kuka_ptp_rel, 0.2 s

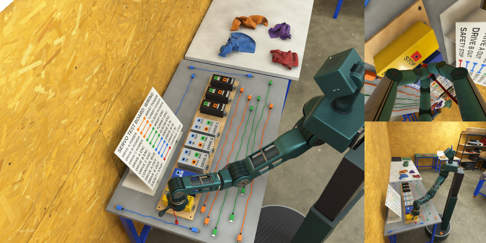R joints -64 49 54 3 -102 94, 396 451 123, 53 -29 -80, 68 -41 60, 2, tips 0 -1 146, 12 7 152, -12 7 152. Torso joints 706. Base. Camera -207 841 1556, 49 -38 -78, -66 -75 -5

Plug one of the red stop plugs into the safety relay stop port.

GRIP(5.5)
